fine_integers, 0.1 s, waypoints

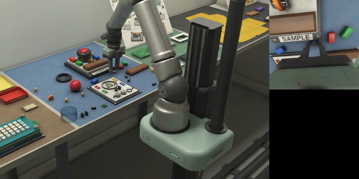R -97 -494 27, 0 0 -100, -100 0 0, 32. Base. Camera 1028 763 883, -62 -61 -50, -71 70 3
-9665,-49421,2654,-22234,22195,5,3212,0,0,0

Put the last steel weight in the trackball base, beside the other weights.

-9666,-49422,1854,-22090,22245,-19,3212,-62,2,0
